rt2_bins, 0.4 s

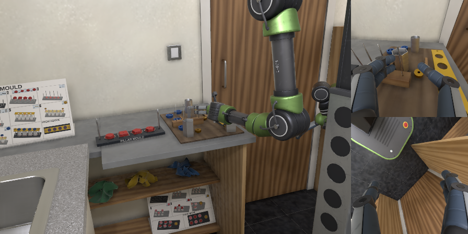R 179 -160 824, 26 16 -95, 72 62 31, 126, tips 0 -75 146, 12 74 147, -12 74 147. L 561 192 945, 97 4 -22, 1 -99 -12, 46, tips 0 26 144, 12 -38 147, -12 -38 147. Base. Camera -605 881 1384, 86 -39 -33, -43 -90 -6

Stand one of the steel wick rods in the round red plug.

0 128 128 128 128 128 128 0 128 128 128 128 128 128 128 128 128 128 128 128 128 128 128 193 128 117 124 128 128 128 128 128 128 128 128 128
